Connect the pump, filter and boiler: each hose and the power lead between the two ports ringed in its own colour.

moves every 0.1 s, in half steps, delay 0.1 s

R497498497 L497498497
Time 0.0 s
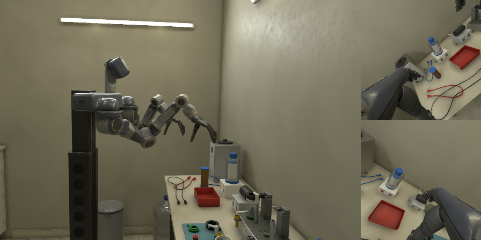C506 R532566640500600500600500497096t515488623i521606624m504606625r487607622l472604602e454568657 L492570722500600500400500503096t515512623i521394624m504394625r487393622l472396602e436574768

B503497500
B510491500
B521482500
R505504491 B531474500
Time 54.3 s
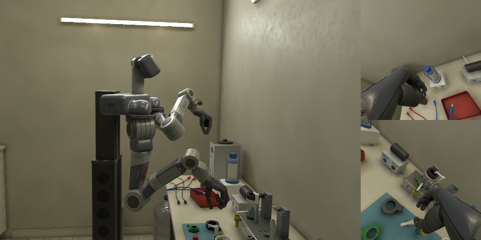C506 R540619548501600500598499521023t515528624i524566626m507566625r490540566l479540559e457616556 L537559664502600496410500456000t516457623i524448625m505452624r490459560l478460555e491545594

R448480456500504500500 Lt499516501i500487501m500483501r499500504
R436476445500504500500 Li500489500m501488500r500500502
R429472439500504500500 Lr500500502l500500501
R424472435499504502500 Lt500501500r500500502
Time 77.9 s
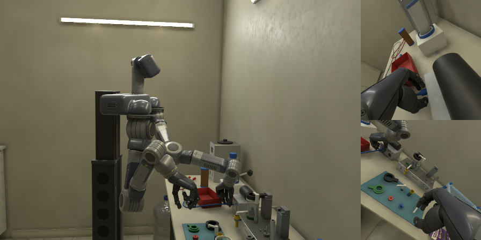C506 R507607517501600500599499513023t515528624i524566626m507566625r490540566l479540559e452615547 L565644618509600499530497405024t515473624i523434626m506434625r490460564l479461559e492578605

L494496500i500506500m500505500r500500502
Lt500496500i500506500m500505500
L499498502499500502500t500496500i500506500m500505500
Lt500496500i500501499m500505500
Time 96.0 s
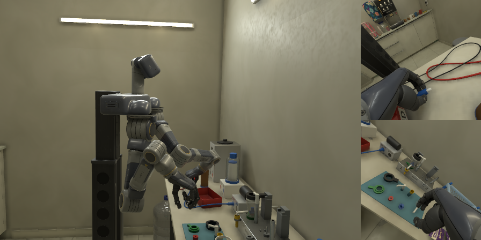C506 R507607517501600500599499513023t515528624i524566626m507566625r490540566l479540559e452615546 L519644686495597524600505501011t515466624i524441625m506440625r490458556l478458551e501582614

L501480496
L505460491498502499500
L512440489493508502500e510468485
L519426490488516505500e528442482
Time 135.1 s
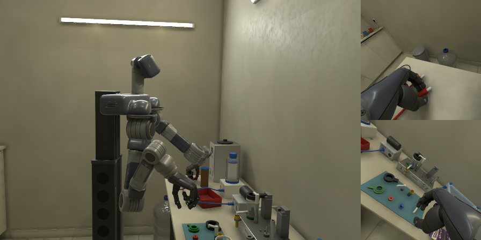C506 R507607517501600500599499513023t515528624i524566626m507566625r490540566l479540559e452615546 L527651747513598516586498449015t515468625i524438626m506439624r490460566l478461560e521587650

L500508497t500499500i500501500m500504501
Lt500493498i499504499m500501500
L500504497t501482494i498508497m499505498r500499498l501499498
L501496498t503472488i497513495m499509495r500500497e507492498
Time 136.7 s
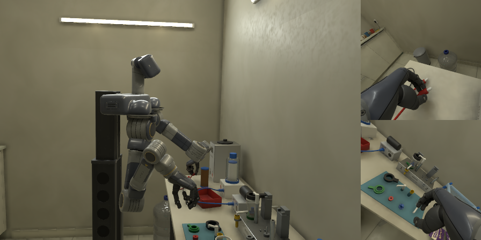C506 R507607517501600500599499513023t515528624i524566626m507566625r490540566l479540559e452615546 L527640745513598516586497448010t515465625i523440626m507440625r490459557l478459552e523582647

L499420470500512503500
L502414457500518506500m499509496r499498499
L509414450502526507500t503478492i498511496m499510496
L515422439502530507500t503475490i497513495m499511495e481476433
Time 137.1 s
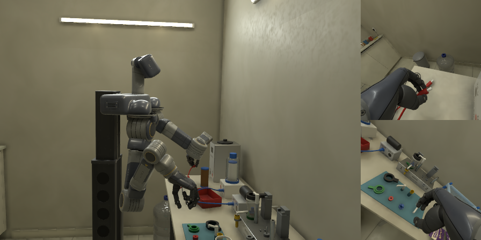C506 R507607517501600500599500513023t515528624i524566626m507566625r490540566l479540559e452615547 L528624738512598515579500439010t515465625i524441626m507440625r490457556l478459551e523578639

L518430433502534507500t504472488i497514494m499512494e472478428
L523444430505538507500t504471487i497515494m499513493e459488428
L529458427505540507500m499513494
L531474421503538505500i497514495
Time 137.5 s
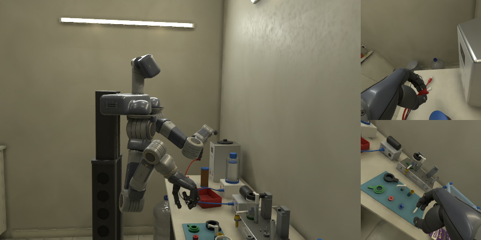C506 R507607517501600500599499513023t515528624i524566626m507566625r490540566l479540559e452615546 L534609721511598515556506418009t515465625i524441625m507440624r490457555l478458551e514574619

L534488418505538504500
L536502415506538505500t504475490i497513495m498512494e424512448
L537514414506534505500t503480493i498511496m498510496e423514455
L536530412506530505500e424520469
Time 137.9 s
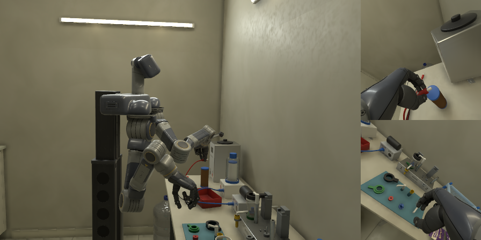C506 R507607517501600500599499513023t515528624i524566626m507566625r490540566l479540559e452615546 L542608702511598516531512406010t515465624i523440626m506440625r490457555l478458551e497577607

L532544417506526505500e428526480
L529562430506522505500e437530493
L523578443503516505500e452534504
L516584463500510503500t504478491m500510495e468532512
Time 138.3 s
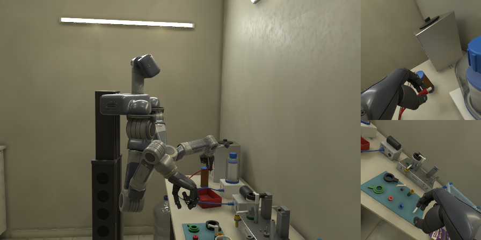C506 R507607517501600500599499513023t515528624i524566626m507566625r490540566l479540559e452615546 L549622686510598519514518403010t515466625i523440626m505440625r490457555l478458551e483584605

L510582482499506502500t503479492m500509495e481528516
L508572491499504502500t504476491i498512496m500510495e491522516
L507560495t503478492i499511496e498518514
L510544498t503479492m500509495
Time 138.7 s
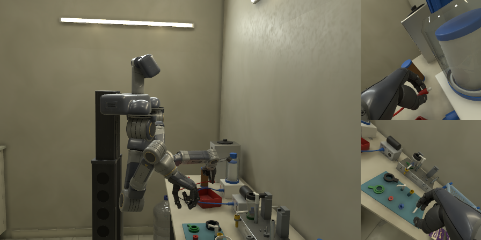C506 R507607517501600500599499513023t515528624i524566626m507566625r490540566l479540559e452615547 L552638683510598519511518402010t515465625i524440626m506440625r490457555l478458551e480589608

L510532501
L511518502
L511508502m499510496
hold
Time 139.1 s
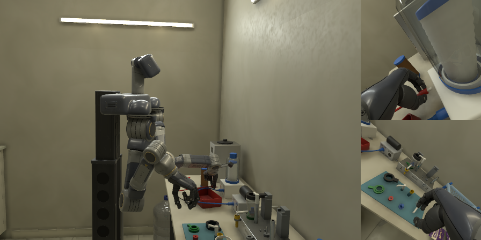C506 R507607517501600500599499513023t515528624i524566626m507566625r490540566l479540559e452615547 L554643683510598519511518402010t515465625i525441625m507440624r490457555l478458551e482591610

hold
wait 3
L499498502
hold
hold
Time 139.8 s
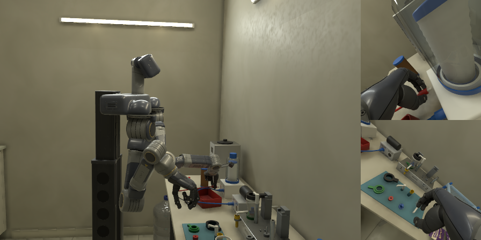C506 R507607517501600500599499513023t515528624i524566626m507566625r490540566l479540559e452615547 L555643683510598519511518402010t515465625i525441625m506440625r490457555l478458551e482591610

hold
L503500503
L509500502500498497500
L510500503
L510498503
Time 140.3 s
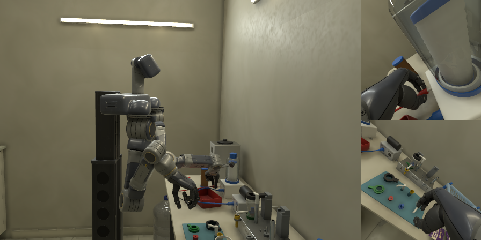C506 R507607517501600500599499513023t515528624i524566626m507566625r490540566l479540559e452615547 L556643683511598519512517402010t515465625i525441625m506440625r490457555l478458551e483591611

L509498502
L507500501
Lt504479493m499510495
hold
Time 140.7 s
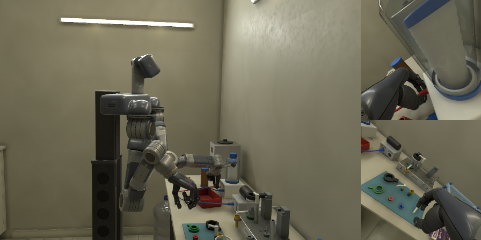C506 R507607517501600500599499513023t515528624i524566626m507566625r490540566l479540559e452615547 L558643683510598519512517402010t515465625i525441625m506440625r490457555l478458551e485590611

hold
L502498501t506470487i497515494m499514493
L504498501t506467485i496516494m499516492
L507500501t507465483i496518493m499517491
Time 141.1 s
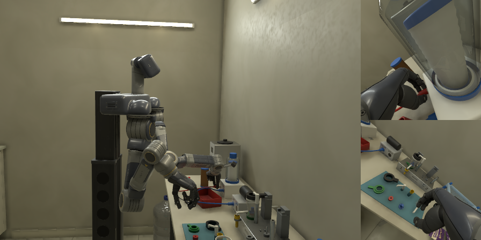C506 R507607517501600500599499513023t515528624i524566626m507566625r490540566l479540559e452615547 L558642683510598519512517402009t515465625i525441625m505441624r490457555l478458551e486590612

L513500500t508461479i495520492m500519490
L516498500t509457475i496522490m500520488
L516498500500500497500t510455473i496523489m502520488
L514500502
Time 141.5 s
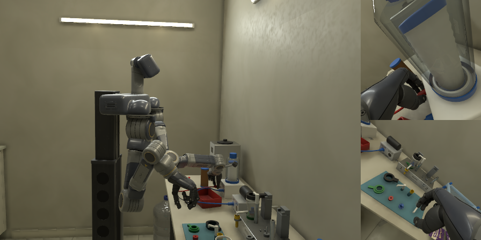C506 R506607517501600500599499513023t515528624i524566626m507566625r490540566l479540559e452615547 L560642683510598519512518402009t513465624i520441626m504441624r490457555l478458551e487590612

Lt510456474m499521488
hold
hold
hold
L514502496
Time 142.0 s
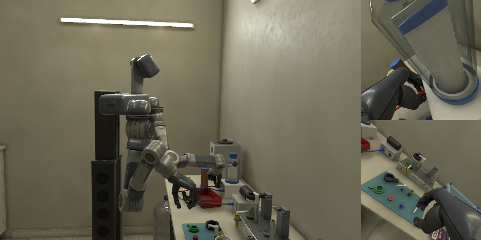C506 R506607517501600500599499513023t515528624i524566626m507566625r490540566l479540559e452615547 L560642684510598519513518403008t513465624i526443625m507440624r490457555l478458551e488590612

L517502496
L518502494t512456474m498523487
Lt509456473m498520489
hold
hold
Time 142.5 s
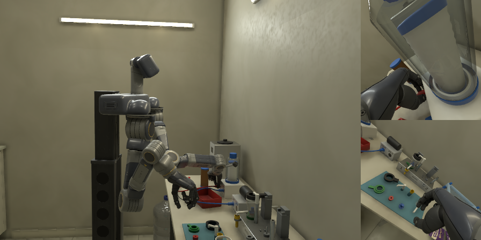C506 R506607517501600500599499513023t515528624i524566626m507566625r490540566l479540559e452615547 L560642684510598519514518403008t513464624i526443625m507440624r490457555l478458551e488590613

hold
L514500496t504476490i496511496m497511495
L511500496t501500500i500500501m499500500
L508500497t500501500i500498500m500499500
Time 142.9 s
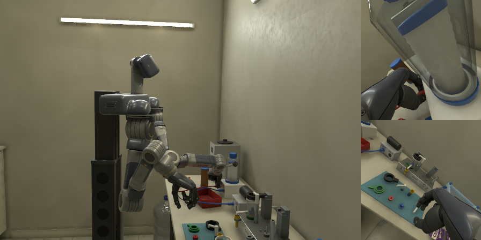C506 R506607517501600500599499513023t515528624i524566626m507566625r490540566l479540559e452615547 L560642684510598519513518403009t511465624i525442626m510440624r490457555l478458551e488590612

L501500498t501502500i501497500m500497500
L498500499t501503500i501497499m500497500e497496495
L494500500t502508500i501493500m500493500r500501502l500501501
L494502500499492502500t503507500i500492500m498494501r501504503l501502505
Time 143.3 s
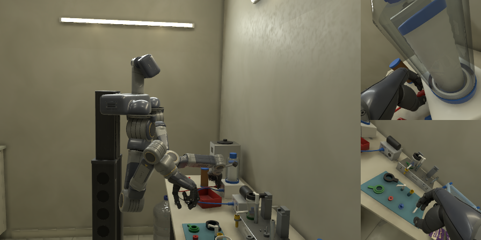C506 R507607517500600500599500513023t515528624i524566626m507566625r490540566l479540559e452615546 L560642683511598519512517402017t512469624i526438625m510436625r490457556l478459551e487590612

L493504502499482502500t503504500i499493500m497498501r500501505l500501504
L490504502499476502500t502500500i498498500r500501504l501502504
L486504501499478502500i498501500r500500507l501501505
L490502499499488502500r500501505
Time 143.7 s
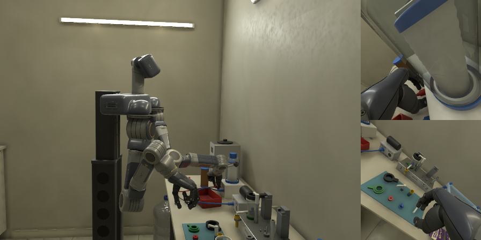C506 R507607517501600500599499513023t515528624i524566626m507566625r490540566l479540559e452615547 L558643683507598519527517405025t515473624i524433625m507433626r490459562l479461556e491588612

L496500502500496500500r500500504
Lr500500502
hold
Lt500496500i500504500m499505500
Lt500495500i500505500m499506500
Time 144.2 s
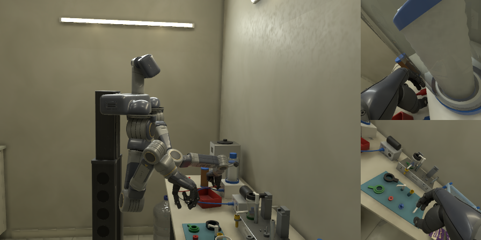C506 R507607517501600500599499513023t515528624i524566626m507566625r490540566l479540559e452615547 L558643683507598520529517406024t515473624i524434625m507434626r490460566l479461559e492588613

L497502500t500495500i500505500m500506500
Lt500495500i500505500m500506500
L499500502t500496500i500505500m500506499
Lt501500500i500505500m500501499
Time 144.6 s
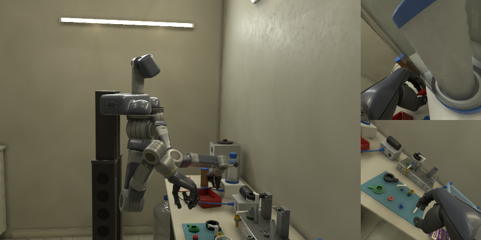C506 R507607517501600500599499513023t515528624i524566626m507566625r490540566l479540559e452615547 L558644683507598520529517406013t515467625i524440626m506440626r490460566l479461559e492588613

Lt501490497i499504498m500505497r500500499
Lt504470487i497513494m499514492r500500497l500499498
L502498501t507455474i496521489m498522487l500500497
L506496500t508453470i496524488m498525486r500500497l501500497
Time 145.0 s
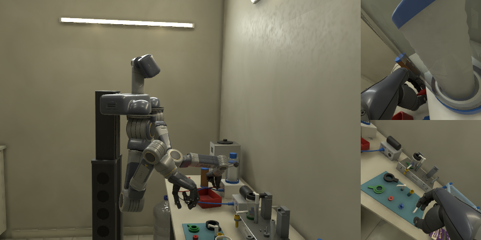C506 R507607517501600500599499513023t515528624i524566626m507566625r490540566l479540559e452615547 L558644683507598520529517406009t514466624i523441625m506442625r490460564l479461558e492588613

L510496501500498500500r500500497l501499498
L514498499i498525488r500500497l501499498
L517498499t509454471r500500497l500500498
L520498499i497526488m499526485r500500497l500500498
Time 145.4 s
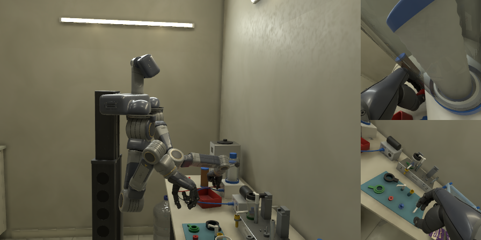C506 R506607517501600500599499513023t515528624i524566626m507566625r490540566l479540559e452615547 L559644683505598520530517406007t513463623i522441625m506441626r490460561l479460555e493588613

L524498497
L524498494t511454471m499528484r500499497l500499498
L523500491500504497500
L523500491
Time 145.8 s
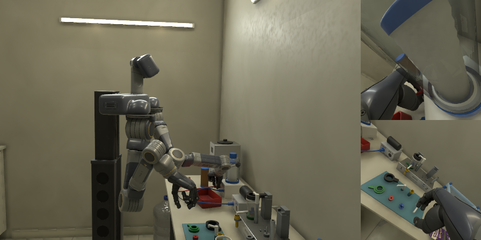C506 R506607517501600500599499514023t515528624i524566626m507566625r490540566l479540559e452615547 L559644683504598520531518407007t511462623i524441626m505440627r491459557l479460552e495587614

L523498488t511455471i495527487r499499499l500499499
hold
hold
Li495530486m499530482r500499499l500499499
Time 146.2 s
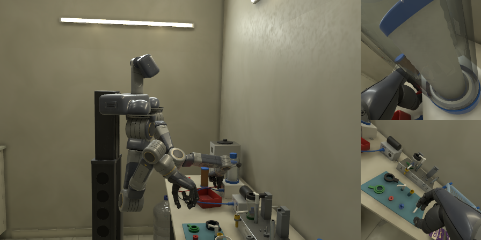C506 R506607517501600500599499513023t515528624i524566626m507566625r490540566l479540559e452615547 L560643683504598520531518407007t512461623i523439626m505439627r490458557l478459552e496587614

hold
hold
L510498495e498494493
L503498497
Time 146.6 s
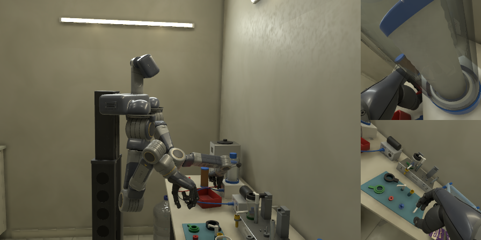C506 R506607517501600500599499513023t515528624i524566626m507566625r490540566l479540559e452615547 L560643683504598520531518407007t512461623i524440627m506439627r490458556l478458551e496587614

L498498499
L496498499
hold
hold
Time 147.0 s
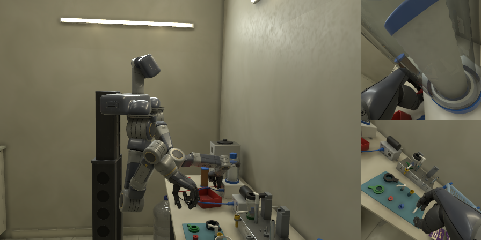C506 R507607517500600500599500513023t515528624i524566626m507566625r490540566l479540559e452615546 L560643683506598520530517406007t513462623i525440627m506440627r490458556l478458551e494587613

L498500499t509455472i494529486m498528483r500499500
Lt506466482i495522490m498522487r500500502l500501501
Lt503490496i498507496m499507495r500501506l501502505
Lt502508501i500496499m500496498r500504506l501503506
Lt501511501i501495499m499494498r500502507l501502507
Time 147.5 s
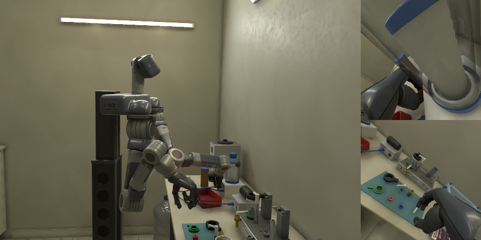C506 R507607517501600500599499513023t515528624i524566626m507566625r490540566l479540559e452615546 L560643683506598520529517406010t514463623i524438626m506438626r490459561l479460555e494587613

L497496500t501512501i500495499m500494499l500501504
L489480501t500508501r500499504
L476460500t500502500i500499500m500499500r500500502l500500501
L456442502500500497500t500499500m500501500r500500501e467486471
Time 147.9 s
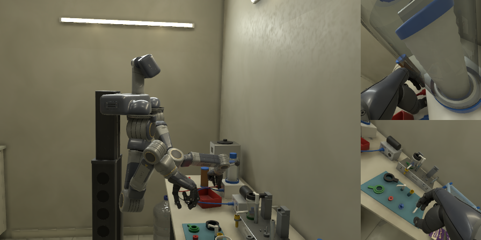C506 R507607517501600500599499513023t515528624i524566626m507566625r490540566l479540559e452615546 L558641682506598520529517406026t515474624i524433625m506433625r490460565l478461559e493587612

L438434505498498493500
L420438516499492489500
L409448532499486489500e447496478
L410466552499476489500e475496489
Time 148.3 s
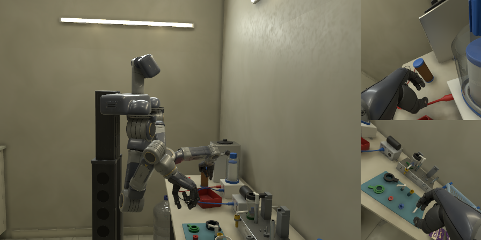C506 R507607517501600500599499513023t515528624i524566626m507566625r490540566l479540559e452615546 L541626685512597520535514408024t515473624i524434625m506434625r490460566l479461559e480585605

L419480567499466492500e506500500
L431492578500460494500e538502514
L440500585500456497500e562504527
L449508590500454497500e580506539
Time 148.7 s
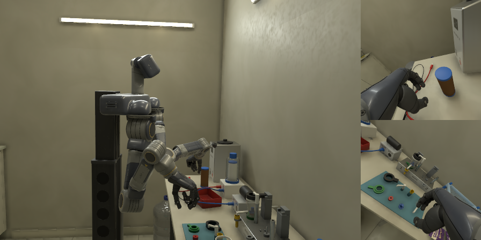C506 R507607517501600500599499513023t515528624i524566626m507566625r490540566l479540559e452615546 L525623701512597523561511421024t515473624i524434625m506434625r490460566l479461559e486585607

L457512593500454497500e591506554
L470518596498456496500e597506571
L478522600498456496500e597502586
L485526600498456499500e591498600
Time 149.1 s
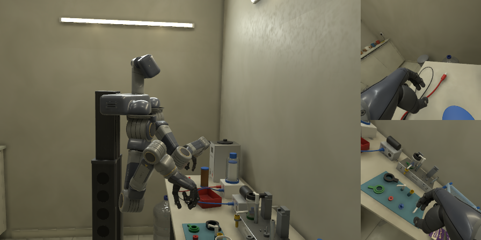C506 R507607517501600500599499513023t515528624i524566626m507566625r490540566l479540559e452615546 L518627722506597524584508447024t515473624i524434625m506434625r490460566l479461559e507586622

L492530598500458497500e580496609
L497536590498464496500e563494604
L500536577500470497500e545494594
L504534556500478497500
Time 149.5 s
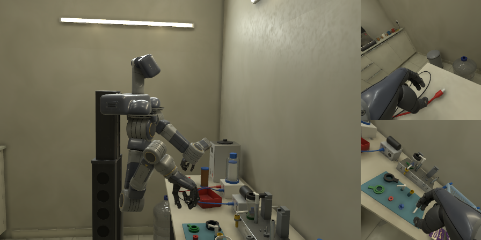C506 R507607517501600500599499513023t515528624i524566626m507566625r490540566l479540559e452615547 L517635741500597524596507472024t515473624i524434625m506434625r490460566l479461559e521584646

L507532538500484497500
L506526521501490498500
L505520510501496498500
L503510503
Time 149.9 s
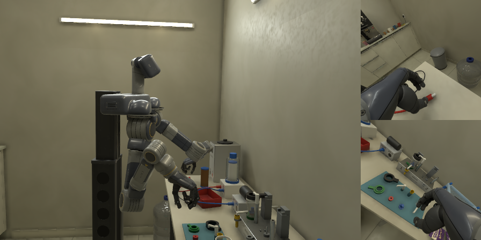C506 R507607517501600500599499513023t515528624i524566626m507566625r490540566l479540559e452615547 L518641747499597524598506480024t515473624i524434625m506434625r490460566l479461559e523584654

L500502500
hold
hold
L497510500
L498522499498502499500
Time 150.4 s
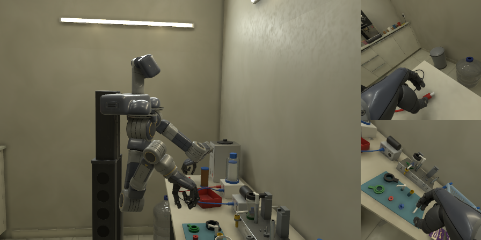C506 R507607517501600500599499513023t515528624i524566626m507566625r490540566l479540559e452615546 L519642747499597524598505480024t515473624i524434625m506434625r490460566l479461559e523585655

L498528499
L499532502
L499530502500502500500
L498524499
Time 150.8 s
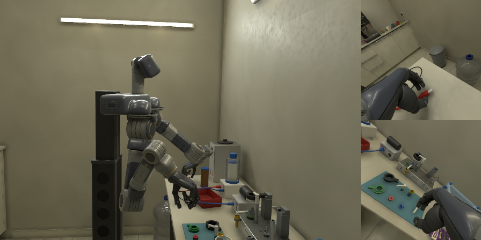C506 R507607517501600500599499513023t515528624i524566626m507566625r490540566l479540559e452615546 L519649747500597523598505479024t515473624i524434625m506434625r490460566l479461559e521588656

L498516499e500500503
L500512500
hold
L497508500t501496500i500502500m500502500
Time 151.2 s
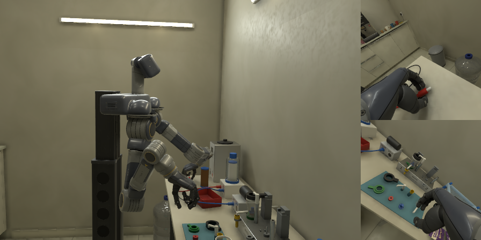C506 R507607517501600500599499513023t515528624i524566626m507566625r490540566l479540559e452615547 L519651747500597524598505479023t515472624i524434625m506434625r490460566l479461559e521588656

Lt501489497i499506498m500505498r500500498l500499498
Lt502481494i499509497m499509497r500500497l501500497
Lt502481493i499510497m499509497l501499497
Lt502480492i499511497m499510497r500500497l501499498
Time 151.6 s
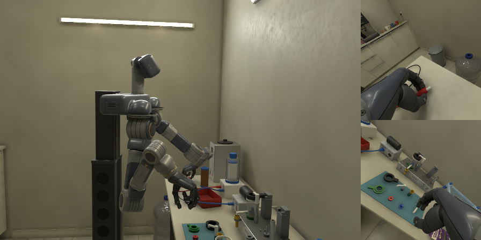C506 R507607517501600500599499513023t515528624i524566626m507566625r490540566l479540559e452615547 L518651747500597524598505479012t516464622i523438624m506438623r490460564l479461557e521588656

Lr500500497l500500498
Li498511496l500500498
Lt502480492i498512496m500510497r500500497l500500498
L501498498l500499498
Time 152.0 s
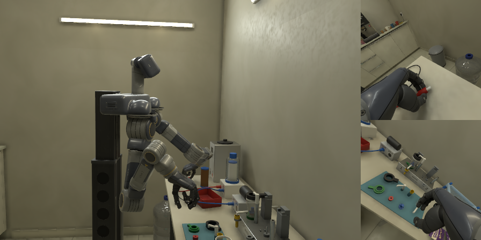C506 R507607517501600500599499513023t515528624i524566626m507566625r490540566l479540559e452615547 L518651747500597524598506479010t516464622i523438624m506438623r490460561l479460555e521588656

L501492498t502479492m500511497r500499497l500499498
L500480500
L499468502t501485495i499509497m499508497r500499498l500499498
L497468500t501486495m499507497
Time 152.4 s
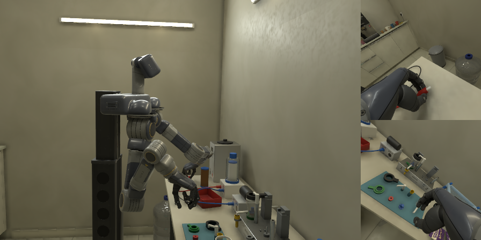C506 R507607517501600500599500513023t515528624i524566626m507566625r490540566l479540559e452615547 L519648747500597523598505479010t516464623i523439624m507439624r490459558l478459552e522587655

L497474500i499509498r499499499
L498484499i499508498
hold
Lr500498499
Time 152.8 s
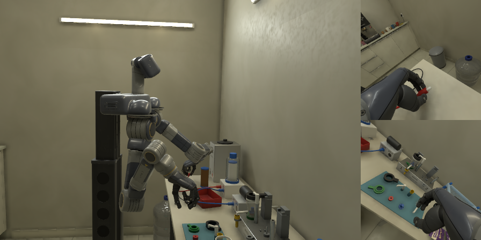C506 R507607517501600500599499513023t515528624i524566626m507566625r490540566l479540559e452615547 L519644747500597523598505479011t516464623i523439625m506439624r490459557l478458551e522586654

hold
L497496500
L493484496500506500500
L491470489500514500500e499494470
L492466488498524499500
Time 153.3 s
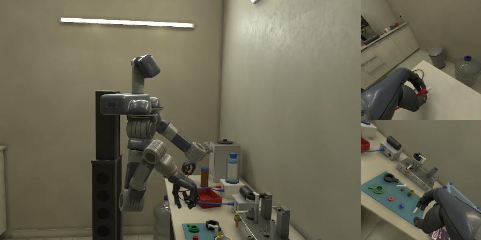C506 R507607517501600500599499513023t515528624i524566626m507566625r490540566l479540559e452615547 L518642746501597523597505476011t516464623i523439625m506439624r490457556l478458551e522586653

L495466490497534500500
L498472493499542502500
L501478493499546502500
L504482493497546500500
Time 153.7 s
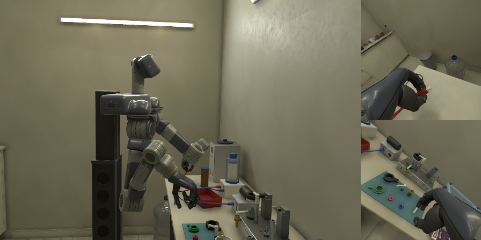C506 R507607517501600500599499513023t515528624i524566626m507566625r490540566l479540559e452615546 L518635744508598520584505446011t516464623i523439625m506439624r490457556l478458551e518587642

L507484492497546500500e484502470
L512488492497546500500
L516492490496548502500
L522498490496548502500
